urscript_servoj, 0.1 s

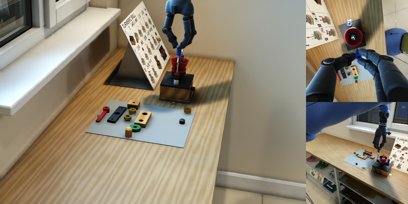R joints 118 36 -121 104 -73 20 -15, 759 -230 234, -5 0 -100, -98 20 5, 4, tips 0 -13 176, 15 14 178, -15 12 178. Torso joints 641. Base. Camera 261 1483 814, 29 -86 -42, -94 -35 6
servoj([2.0531, 0.6369, -2.1085, 1.8112, -1.2705, 0.3572, -0.2596])
rq_move(249)
set_thumb([0.000, -0.013, 0.176])
set_index([0.015, 0.014, 0.178])
set_middle([-0.015, 0.012, 0.178])
set_torso([0.641])
set_base([0.000, 0.000, 0.0000])

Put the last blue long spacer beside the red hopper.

servoj([2.0416, 0.6434, -2.1077, 1.8153, -1.2588, 0.3422, -0.2576])
rq_move(255)
set_thumb([0.000, -0.006, 0.173])
set_index([0.015, 0.008, 0.176])
set_middle([-0.015, 0.006, 0.176])
set_base([0.000, 0.000, 0.0002])
